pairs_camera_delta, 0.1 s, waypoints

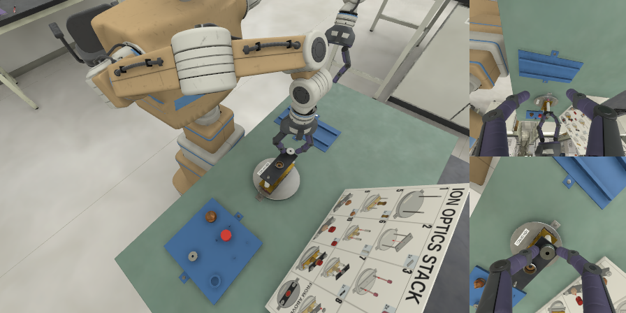R 171 -20 648, 5 54 84, 100 5 -9, 27, tips 0 -22 146, 0 22 147. L 309 -279 736, -19 84 51, 89 36 -27, 60, tips 0 39 146, 0 -38 146. Base. Camera 663, -5 -53 -85

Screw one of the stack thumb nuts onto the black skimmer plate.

R: position x=+0 y=+1 z=+0 rotation rx=-1.1 ry=-16.3 rz=-25.6 grip=+2 thumb thumb_x=+0 thumb_y=-1 thumb_z=+0 index index_x=+0 index_y=+1 index_z=+0 | L: position x=+0 y=+0 z=+0 rotation rx=+0.2 ry=+0.1 rz=+0.0 grip=-1 thumb thumb_x=+0 thumb_y=+0 thumb_z=+0 index index_x=+0 index_y=+0 index_z=+0 | base forward=+0 left=+0 turn_left=+0.1
